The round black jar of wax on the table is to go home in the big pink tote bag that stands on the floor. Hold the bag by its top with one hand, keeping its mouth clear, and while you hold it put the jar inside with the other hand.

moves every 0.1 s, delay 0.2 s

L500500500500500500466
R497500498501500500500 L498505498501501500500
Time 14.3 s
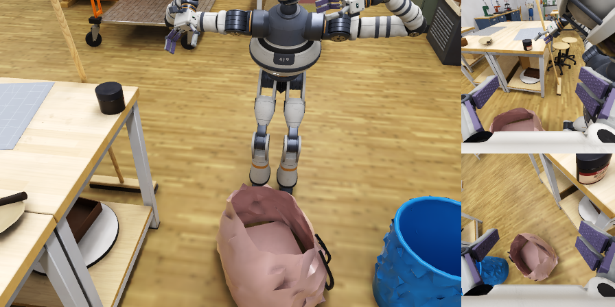C539 R451652593485564424422539549120e434657683 L580621600404527492493505600120e684645631

R492501495502500500500 L494512494502503499500
R483503488504501499500 L486526488505505498500
R474504482507501499500 L479540482508507497500
R467505478509501499500 L474552479510508496500
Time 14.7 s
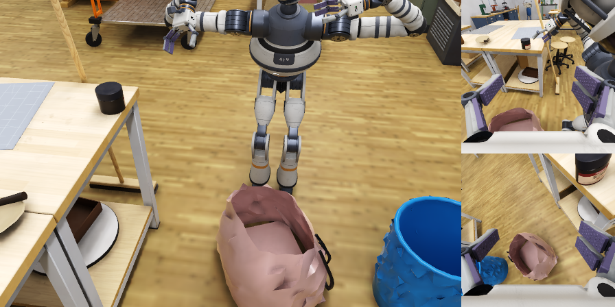C539 R449652592485565425422539549120e434657682 L579624599404528495496504600100e684644630

R463505477509502500500 L472558477510508496500
R461505476509503501500 L470562478509506496500e483500462
R462506477509503501500 L470563479508504495500e480504461
R463506478509503502500 L471563481507502495500
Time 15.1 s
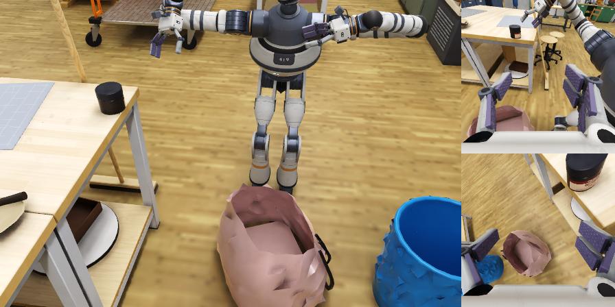C539 R436654583485574434423533555120e432653675 L568645590406532510507490599086e680642620

R462506479509503503500 L471564482506500494500
R462505479509504504500 L471564483505498492500
R462505481509504504500 L472565484505497491500e470508466
R462506482509505505500 L474566486504496490500e467509468
